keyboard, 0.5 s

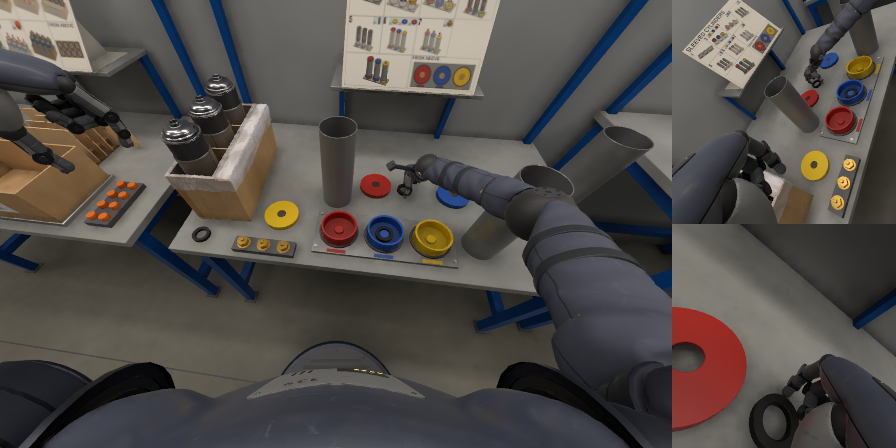R 269 630 611, 0 100 0, 17 0 99, 40, tips 15 9 124, 16 84 125, 6 44 75, -10 41 66, -22 39 60. L -331 193 258, 0 100 0, -70 0 -71, 38, tips 15 -10 125, 15 -83 126, 6 -44 74, -10 -40 66, -22 -39 60. Base. Head 0 55. Camera 1346, 0 82 57, 100 0 0

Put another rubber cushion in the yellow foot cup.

R> r2 x20 thumb 0 9 -1 index 0 -10 -1 middle 0 0 -3 ring 0 0 -2 little 0 1 -3 L> x1
